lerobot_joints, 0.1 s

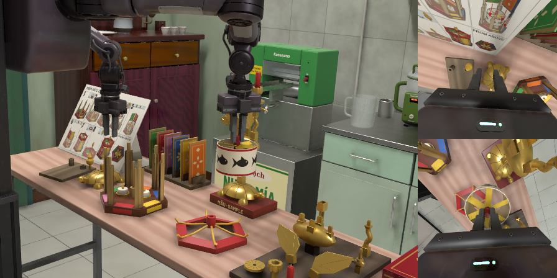R joints 92 60 -109 99 -73 -2 68, 466 -320 1016, 1 -1 -100, 87 -49 1, 12. L joints 88 39 -126 86 -53 1 -34, 489 250 908, 0 0 -100, 15 -99 0, 26. Torso joints 883. Base. Camera -665 -1163 1392, 74 62 -26, 65 -76 4
{"right_j1.pos": 92.4, "right_j2.pos": 60.1, "right_j3.pos": -108.7, "right_j4.pos": 99.1, "right_j5.pos": -73.2, "right_j6.pos": -2.1, "right_j7.pos": 67.9, "right_grip.pos": 11, "left_j1.pos": 88.1, "left_j2.pos": 39.4, "left_j3.pos": -125.5, "left_j4.pos": 86.0, "left_j5.pos": -53.0, "left_j6.pos": 0.9, "left_j7.pos": -33.8, "left_grip.pos": 24, "t1.pos": 882.6, "forward.pos": 0.0, "left.pos": 0.0, "turn_left.pos": 0.0}

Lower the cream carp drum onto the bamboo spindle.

{"right_j1.pos": 92.1, "right_j2.pos": 57.9, "right_j3.pos": -107.9, "right_j4.pos": 106.3, "right_j5.pos": -74.1, "right_j6.pos": -3.5, "right_j7.pos": 75.7, "right_grip.pos": 8, "left_j1.pos": 87.3, "left_j2.pos": 39.2, "left_j3.pos": -125.2, "left_j4.pos": 85.4, "left_j5.pos": -52.8, "left_j6.pos": 0.7, "left_j7.pos": -34.1, "left_grip.pos": 24, "t1.pos": 887.0, "forward.pos": 0.1, "left.pos": 0.0, "turn_left.pos": 0.0}
